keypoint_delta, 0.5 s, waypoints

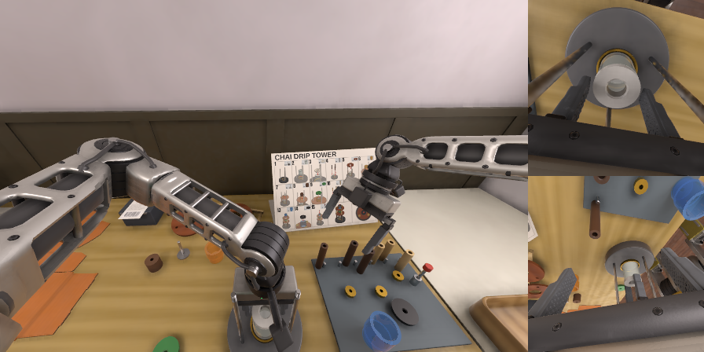R 200 347 292, -37 91 -21, 50 0 -87, 110. L 2 444 163, 0 100 0, -100 0 -3, 64. Base. Camera 552, 0 54 84, 100 0 0

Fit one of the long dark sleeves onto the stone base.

R500500500 L475313535505498462504498482
